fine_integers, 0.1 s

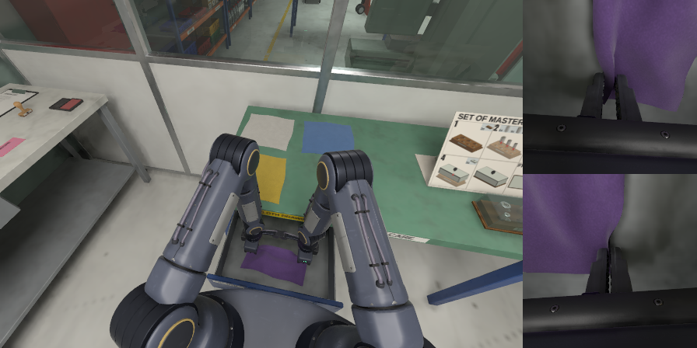R 381 -92 703, 0 0 -100, 100 -3 0, 3. L 386 103 703, 0 0 -100, -100 3 0, 12. Base. Head 10 50. Camera 49 13 1586, 63 11 -77, 17 -98 0
38125,-9183,70285,22506,21903,31,252,38582,10262,70264,21842,-22514,-15,1245,0,0,0,1741,8728

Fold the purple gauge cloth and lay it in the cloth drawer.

38050,-9216,70125,22491,21913,8,289,38583,10251,70110,21842,-22517,-7,799,-2,-6,-2,1738,8730
